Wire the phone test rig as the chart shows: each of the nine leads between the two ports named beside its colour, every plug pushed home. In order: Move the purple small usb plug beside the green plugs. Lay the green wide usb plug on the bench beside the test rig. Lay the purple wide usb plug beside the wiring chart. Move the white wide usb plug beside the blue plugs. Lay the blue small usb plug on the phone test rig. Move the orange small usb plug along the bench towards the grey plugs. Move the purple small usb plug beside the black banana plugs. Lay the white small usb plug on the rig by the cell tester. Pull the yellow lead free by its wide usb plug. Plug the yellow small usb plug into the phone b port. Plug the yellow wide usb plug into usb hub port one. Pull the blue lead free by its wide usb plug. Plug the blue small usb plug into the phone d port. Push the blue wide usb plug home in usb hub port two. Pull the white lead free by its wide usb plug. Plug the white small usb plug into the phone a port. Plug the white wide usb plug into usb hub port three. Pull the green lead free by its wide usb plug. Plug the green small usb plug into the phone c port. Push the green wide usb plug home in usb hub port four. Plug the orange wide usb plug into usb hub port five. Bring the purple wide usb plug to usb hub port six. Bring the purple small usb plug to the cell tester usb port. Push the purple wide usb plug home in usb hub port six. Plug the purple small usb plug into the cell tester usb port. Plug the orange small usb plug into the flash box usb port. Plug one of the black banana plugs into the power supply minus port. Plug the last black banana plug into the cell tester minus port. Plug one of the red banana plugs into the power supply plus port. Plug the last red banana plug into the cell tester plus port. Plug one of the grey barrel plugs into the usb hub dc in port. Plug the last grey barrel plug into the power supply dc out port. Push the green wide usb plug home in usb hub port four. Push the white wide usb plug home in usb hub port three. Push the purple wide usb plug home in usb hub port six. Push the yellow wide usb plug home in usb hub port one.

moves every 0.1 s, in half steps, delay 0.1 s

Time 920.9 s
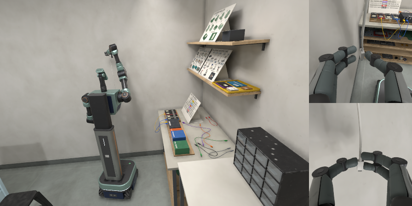C521 R353526779452535580414500449005t500487629i512509631m488511631e395583731 L351690778589543517517504402017t500518646i512484646m488483646e281715709

L533514502
L521508501
hold
hold
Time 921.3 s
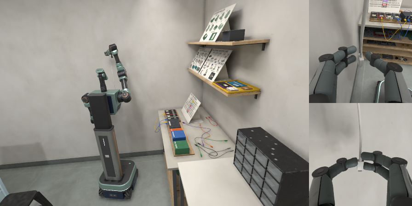C521 R353526778452535581414500449005t500487629i512509631m488511631e395583731 L357692779589543517517504402017t500518646i512484646m488483646e295716707

hold
hold
hold
L503498497
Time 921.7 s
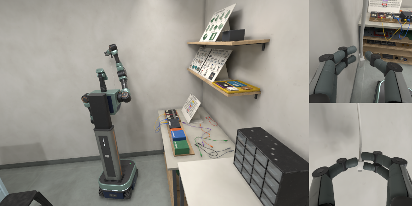C521 R353526779452535580414500449005t500487629i512509631m488511631e395583731 L356692779589543517517504402017t500518646i512484646m488483646e295716707

L504500499
hold
hold
hold
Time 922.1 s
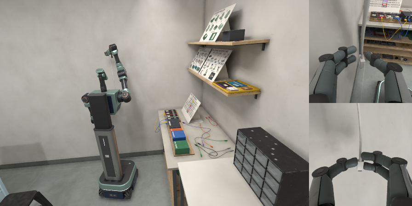C521 R353526779452535581414500449005t500487629i512509631m488511631e396583731 L357692779589543517517504402017t500518646i512484646m488483646e296716707

hold
L493494495500498500500
L488492492501494502500
L485490492501492502500
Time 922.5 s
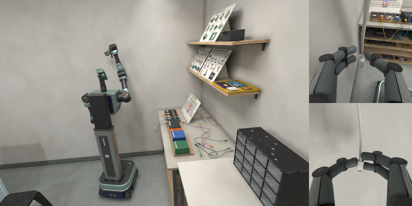C521 R353526779452535580414500449005t500487629i512509631m488511631e396583731 L356692779588543518518504402017t500518646i512484646m488483646e295716707

L487490490500494500500
L492494494
hold
hold
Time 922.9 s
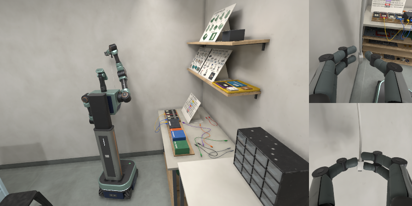C521 R353526778452535581414500449005t500487629i512509631m488511631e396583731 L354691777587544521522504402017t500518646i512484646m488483646e291717706

hold
hold
hold
hold
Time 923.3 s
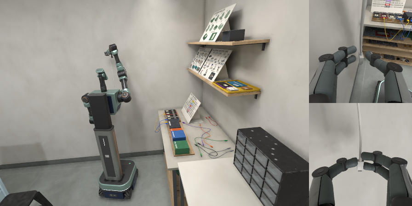C521 R353526779452535580414500449005t500487629i512509631m488511631e396583731 L354691778587544521521504402017t500518646i512484646m488483646e291717706

hold
L496500495504498492500
L495500494506496485500
L493500495504498489500
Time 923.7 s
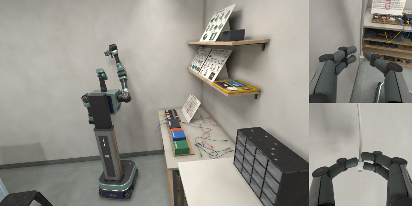C521 R353526779452535580414500449005t500487629i512509631m488511631e395583731 L353691777589540522523504403017t500518646i512484646m488483646e290717705

L497498497
hold
hold
hold
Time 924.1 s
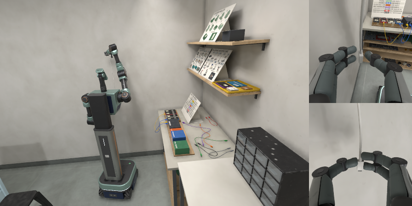C521 R353526779452535581414500449005t500487629i512509631m488511631e396583731 L353691777590537523523505403017t500518646i512484646m488483646e285717702

hold
hold
hold
hold
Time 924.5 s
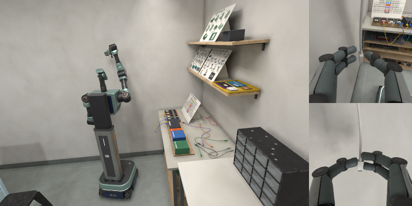C521 R353526779452535580414500449005t500487629i512509631m488511631e396583731 L353691777590537523523505403017t500518646i512484646m488483646e286717702

hold
hold
L500498497
hold
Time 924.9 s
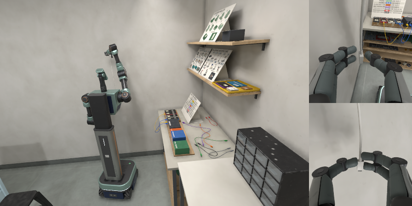C521 R353526779452535580414500449005t500487629i512509631m488511631e396583731 L353691777590537523523505403017t500518646i512484646m488483646e286717702

hold
L499498496500498500500t500496500i500504500m500504500
L501498494498496501500t500495500
Lt500495500i500504500m500505500
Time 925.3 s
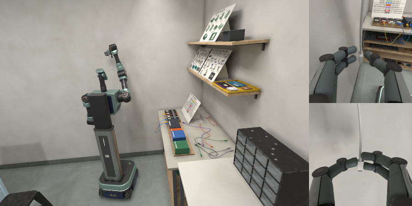C521 R353526779452535580414500449005t500487629i512509631m488511631e396583731 L353691777590537524524504403014t500516646i512485646m488485646e285717701

Lt500495500i500505500m500505500
Lt500495500m500505500
Lt500495500i500505500m500505500
Lt500498499i500501499m500502499
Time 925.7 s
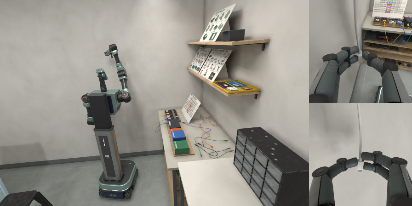C521 R353526779452535581414500449005t500487629i512509631m488511631e396583731 L353691777589538524525504403005t500511646i512489647m488489647e286717701

Lt500494497i500505498m500505498
L500498497t500492497i500506498m500506498
Lt500491497m500507498
Lt500486494i500510496m500511496
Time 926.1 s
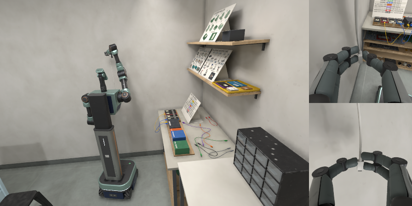C521 R353526779452535581414500449005t500487629i512509631m488511631e395583731 L353691777589538524525504403003t500510646i512490647m488489647e286717701

Lt500480490i500515493m500516493
Lt500480489i500516493
hold
hold
